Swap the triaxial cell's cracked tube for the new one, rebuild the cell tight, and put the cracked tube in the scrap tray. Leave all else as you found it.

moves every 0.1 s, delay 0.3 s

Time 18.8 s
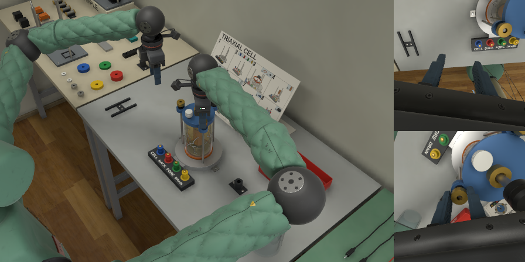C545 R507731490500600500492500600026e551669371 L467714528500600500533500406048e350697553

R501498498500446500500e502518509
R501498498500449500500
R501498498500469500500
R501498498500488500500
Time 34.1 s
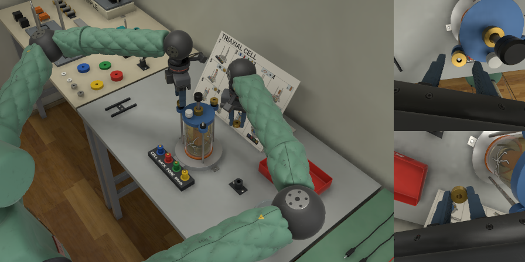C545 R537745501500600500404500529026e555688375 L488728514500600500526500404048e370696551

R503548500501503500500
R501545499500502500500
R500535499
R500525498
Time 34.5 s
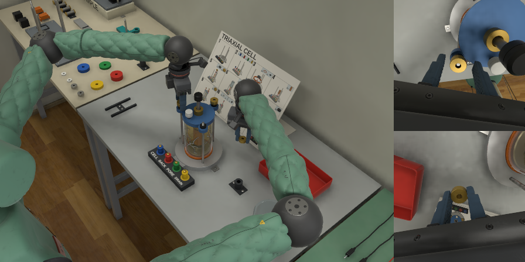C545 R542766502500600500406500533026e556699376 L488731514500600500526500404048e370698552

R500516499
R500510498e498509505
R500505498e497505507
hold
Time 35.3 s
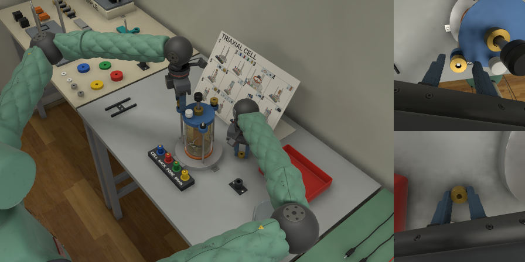C545 R543784502500600499406500534026e557709378 L488731514500600500526500404048e370699551

hold
R500498499
hold
R500498499
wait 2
R500498499501501500521 L500498499500500500460
L500498498500500500460
R500498498500500500500 L500498498500500500460
L500498498500500500460
L500498497500500499473
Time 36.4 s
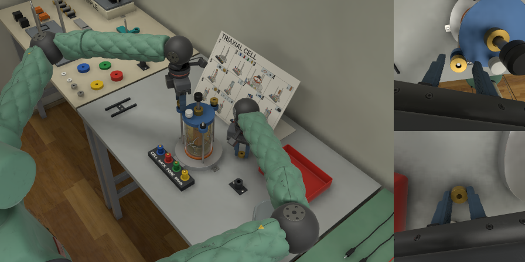C545 R543784502500600499406500534026e557709378 L488731514500600500526500404048e370698551

hold
R500494499
R500487499 L500498497499498500500
R500477499500503500500 L500498497499493500500
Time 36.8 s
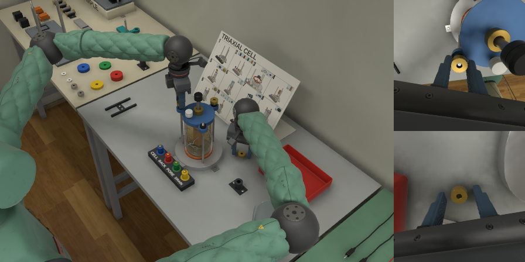C545 R543784503500600500406500535047e557709378 L488731515500600500526500404026e370698551

R500469498500508500500 L500498497500485500500
R500464498500512500500 L500498497500472500500
R500463498500516500500 L500498497500456500500e504497499
R501462498500518500500 L500498497500445500500
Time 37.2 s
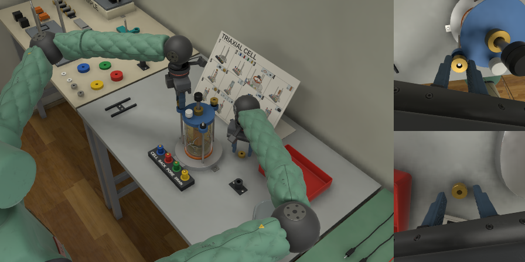C545 R543779503500600500407500536047e557707377 L488731515500600500530500405027e370698551

R501464497500518500500 L500498497500443500500e504496499
R502463497500518500500 L500498497499443500500
R502464496500517500500 L500498497499444500500e503495499
R503463496500517500500 L500498497499443500500
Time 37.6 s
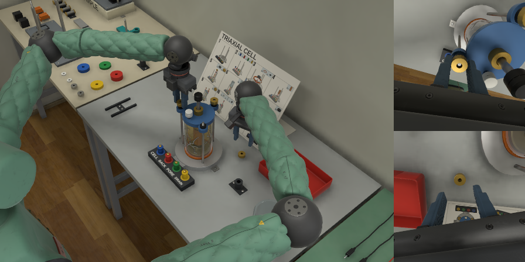C545 R543764502500600500417500556047e556699376 L488731515500600500577500436026e369697551

R503464496500518500500e495484503 L500498497500444500500e503495499
R503464495500518500500 L500498497500445500500
R504463495500518500500 L500498497500443500500e503496499
R504463495501518500500 L500498497500443500500
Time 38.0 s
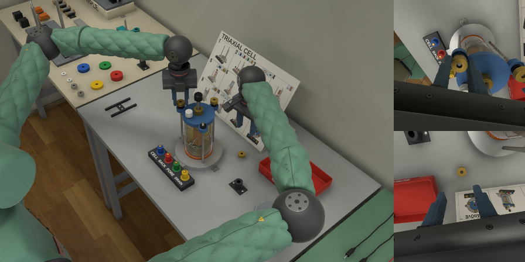C545 R544748501500600499435501576047e555691375 L488731515500600500599500516026e368693551

R504464494500517500500 L500498497500444500500e504493498
R505463494500517500500 L500498497500443500500
R504464495500517500500 L500498497500444500500e505493498
R504468495500515500500 L500498497500445500500
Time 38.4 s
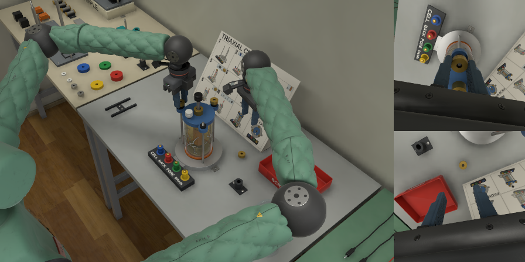C545 R546733500500600500458500591047e554682373 L488731515500600500556500583026e368690550

R503474495500512500500 L500498497500443500500e504493498
R502484496500508500500 L500498497500442500500
L500498497500443500500
L500498497500443500500e504493498
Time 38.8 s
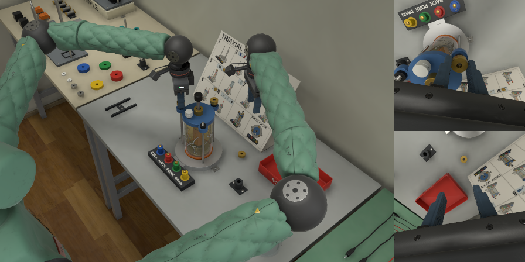C545 R548718498500600500481500598047e552675371 L488731515500600500477500597026e367686549

L500498497500443500500
R500498498 L500498497500444500500e505491497
L500498497500443500500
L500498497500444500500e505492497
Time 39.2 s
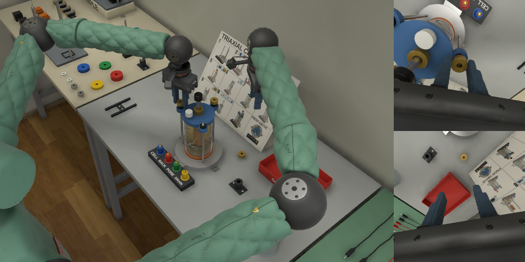C545 R548715498500600500488500599047e552673371 L488731515500600500417500556026e367682549

L500498497500444500500
L500498497500456500500
L500498497500478500500
L500498497500494500500
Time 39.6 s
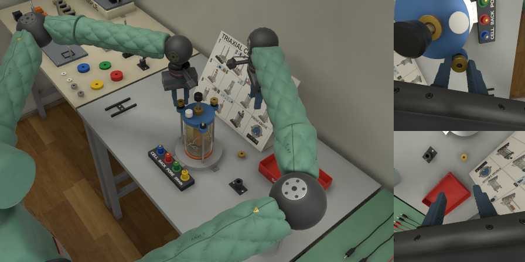C545 R548715498500600500488500599047e552673371 L488731515500600500406500467026e366677547

hold
hold
R500499498500511500500 L500498497500501500511
R500499498500524499500e496497507 L500498497500504500500
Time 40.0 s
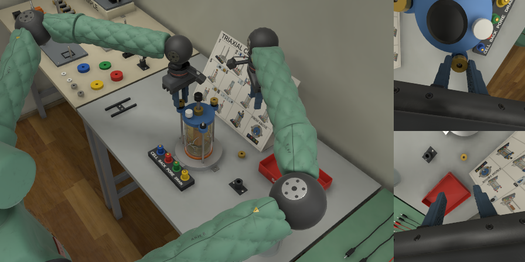C545 R548715498500600500488500599047e552673371 L488731515500600500426500433026e366676547

R499498498500537499500 L500498497500511500500
R499497498501546500500 L500498497500519500500e506505501
R500499499501551500500 L499499499500533500500
R500499499500553500500e494493507 L500499499500546500500e507511503
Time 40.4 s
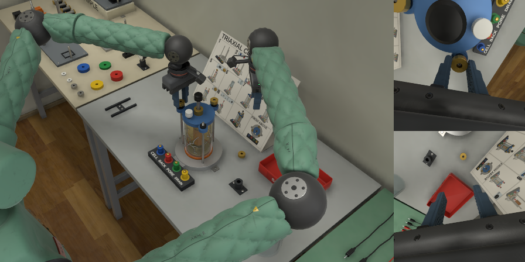C545 R549715498500600499505501600047e551672371 L488731514500600500425500434035e366676547

R500498499500552500500 L500499499500550500500
R500498499500551500500 L500498499500551500500
R500498498500552500500e494493507 L500498498500553500500e507513503
R500498498500551499500 L500499498500551500500
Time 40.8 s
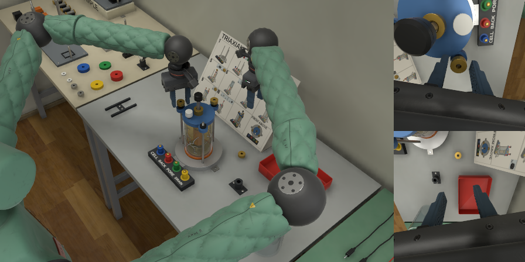C545 R548715497500600499571500570047e549667370 L488731514500600500403500476037e366678547

R499498498501552499500 L500498498500552500500e507511502
R499498498501551500500 L499499499500551500500
R500499498500553500500e492491508 L500498499500552500500e507511502
R500498499500552500500 L500499498500551500500
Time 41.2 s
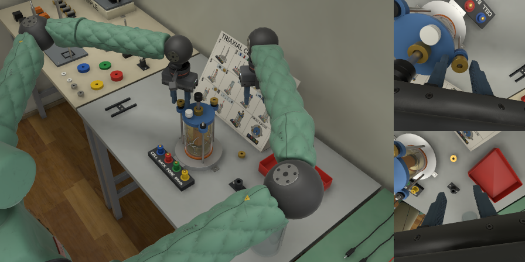C545 R548715498500600499600500501047e547661370 L488731514500600500414500551037e367682549

R499498499500551500500 L500499498500551500500e507511502
R500499498500552500500 L500499498500553500500
R500498498500552499500e490490509 L500498499501552500500e507510502
R500498498500552499500 L500499498501551500500
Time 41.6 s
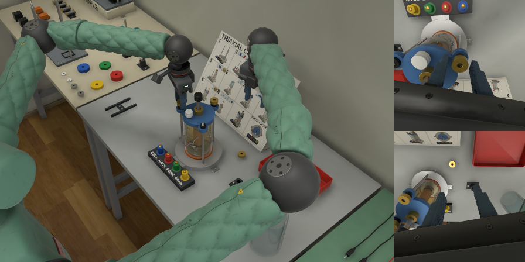C545 R548715498500600500572500431047e544655370 L488731514500600499473501596037e367686549

R500498498500551500500 L499498498500551500500e507509501
R500499499501552500500e488490511 L500498498500552500500
R500498499501551500500 L500499499500552500500
R499497498500548500500 L500499499500552500500
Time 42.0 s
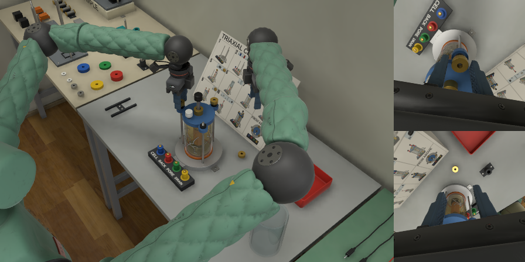C545 R548715497500600499503499400047e540648370 L488731514500600500548500588037e368690550

R500498498500531500500 L500499499500552499500e506510501
R500499499500511500500 L500499498500551500500
R500499498 L500498498500552500500
L500498498500552500500e506510501
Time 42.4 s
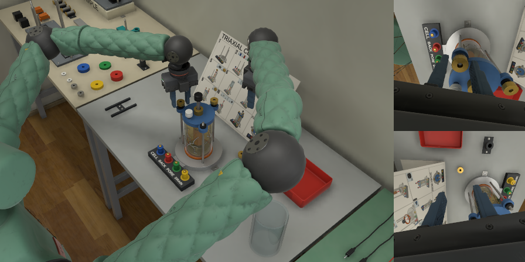C545 R548715497500600500433500425047e535641371 L488731514500600500596500528037e369693551

L500499499500552499500
L500498498500548499500e504509501
L499499498500531500500
hold
